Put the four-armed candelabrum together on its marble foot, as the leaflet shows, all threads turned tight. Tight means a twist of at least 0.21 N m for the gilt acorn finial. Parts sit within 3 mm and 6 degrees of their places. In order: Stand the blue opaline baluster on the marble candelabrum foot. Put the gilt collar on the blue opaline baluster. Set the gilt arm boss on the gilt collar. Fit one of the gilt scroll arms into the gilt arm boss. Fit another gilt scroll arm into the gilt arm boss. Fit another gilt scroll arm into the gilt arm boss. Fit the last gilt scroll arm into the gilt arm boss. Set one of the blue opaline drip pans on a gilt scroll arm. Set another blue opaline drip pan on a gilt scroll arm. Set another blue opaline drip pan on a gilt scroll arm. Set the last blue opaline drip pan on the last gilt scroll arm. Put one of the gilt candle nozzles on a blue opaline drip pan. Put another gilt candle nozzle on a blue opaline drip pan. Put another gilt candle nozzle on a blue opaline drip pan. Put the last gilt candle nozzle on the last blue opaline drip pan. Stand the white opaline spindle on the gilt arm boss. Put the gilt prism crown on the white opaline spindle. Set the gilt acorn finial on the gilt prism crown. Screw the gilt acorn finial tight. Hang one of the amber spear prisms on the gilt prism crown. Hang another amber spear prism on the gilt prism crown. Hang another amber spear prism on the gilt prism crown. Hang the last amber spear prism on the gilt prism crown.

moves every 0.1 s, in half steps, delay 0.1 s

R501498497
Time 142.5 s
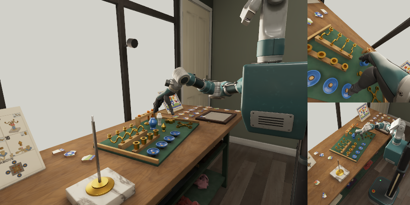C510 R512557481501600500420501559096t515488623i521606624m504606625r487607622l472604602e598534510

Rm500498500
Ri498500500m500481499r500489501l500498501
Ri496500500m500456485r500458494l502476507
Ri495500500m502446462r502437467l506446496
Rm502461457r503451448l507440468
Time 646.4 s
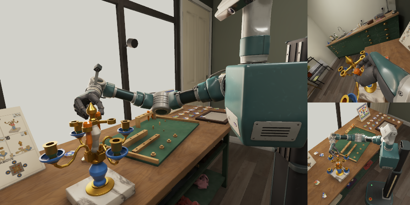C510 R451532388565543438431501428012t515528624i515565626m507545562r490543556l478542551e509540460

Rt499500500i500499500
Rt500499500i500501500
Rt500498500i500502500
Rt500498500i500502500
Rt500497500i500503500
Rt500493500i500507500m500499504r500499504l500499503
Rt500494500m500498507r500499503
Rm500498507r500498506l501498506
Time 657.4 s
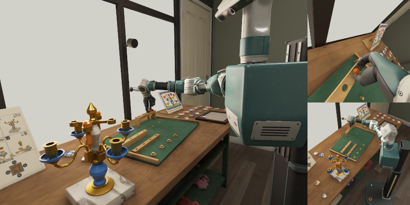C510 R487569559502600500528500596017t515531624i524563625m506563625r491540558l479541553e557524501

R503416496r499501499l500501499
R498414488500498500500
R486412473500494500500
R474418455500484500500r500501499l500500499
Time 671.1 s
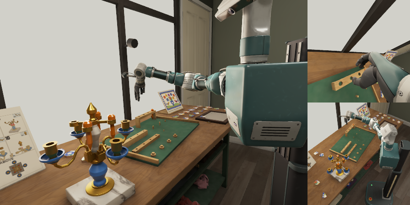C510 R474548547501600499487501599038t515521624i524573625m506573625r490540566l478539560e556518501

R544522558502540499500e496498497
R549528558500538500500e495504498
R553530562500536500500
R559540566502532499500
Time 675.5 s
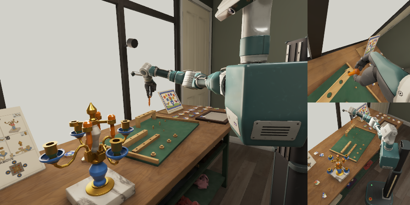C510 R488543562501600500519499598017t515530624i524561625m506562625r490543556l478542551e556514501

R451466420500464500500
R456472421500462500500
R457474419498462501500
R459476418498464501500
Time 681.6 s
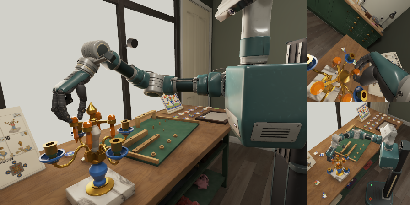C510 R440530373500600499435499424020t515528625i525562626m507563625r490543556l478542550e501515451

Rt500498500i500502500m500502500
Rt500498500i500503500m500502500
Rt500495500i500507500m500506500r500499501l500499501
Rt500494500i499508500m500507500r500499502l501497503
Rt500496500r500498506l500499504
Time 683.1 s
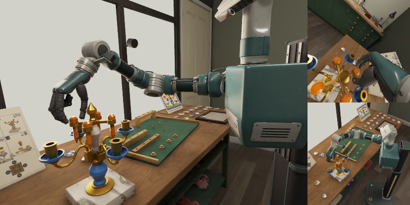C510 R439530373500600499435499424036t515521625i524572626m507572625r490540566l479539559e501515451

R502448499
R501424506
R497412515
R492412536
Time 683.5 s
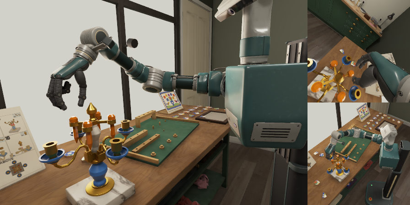C510 R439515375500600498435499424036t515521625i524572626m507572625r490540566l479539559e500507449

R488420551
R485426562
R485434562
R489444549
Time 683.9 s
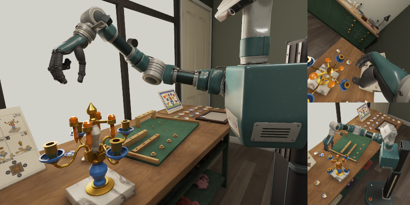C510 R436499388500600498434499424036t515521625i524572626m507572625r490540566l479539559e502498450

R494458532
R498476513
R501492502
hold
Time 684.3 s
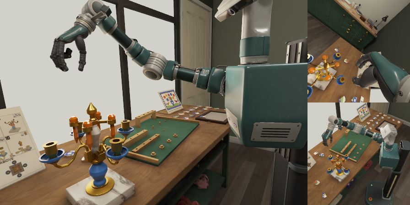C510 R435493393500600498435499424036t515521625i524572626m507572625r490540566l479539559e503494449

hold
Rt500494500i500506500m500506500
Rt500489500i500511500m500511500
Rt500484500i500515500m500516500
Rt500483500i500517500m500517500
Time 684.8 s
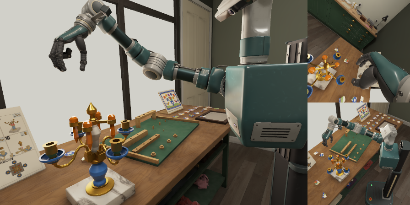C510 R435494393500600499434499424057t515511625i524583626m507583626r490540566l479539559e503494449

Rt500483500i500517500m500517500
Rt500483498i500516498m500517499
Ri500510498m500512500
hold
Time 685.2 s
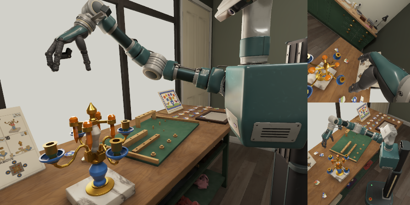C510 R435494393500600499434499424096t515490623i524604625m507605625r490540566l479539559e503494449

hold
Rt500499500
hold
hold
hold
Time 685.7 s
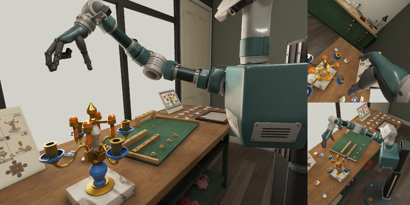C510 R435494393500600499434499424096t515488623i524606624m507607626r490540566l479539559e503494449

hold
hold
hold
hold
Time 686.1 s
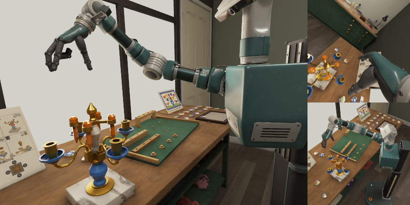C510 R435494393500600499434499424096t515488623i524606624m507607626r490540566l479539559e503494449

hold
hold
hold
hold
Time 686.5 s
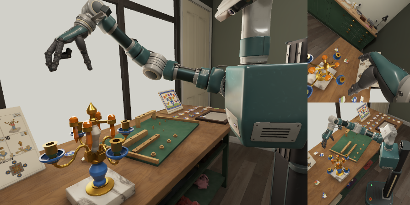C510 R435494393500600499434499424096t515488623i524606624m507607626r490540566l479539559e503494449

done
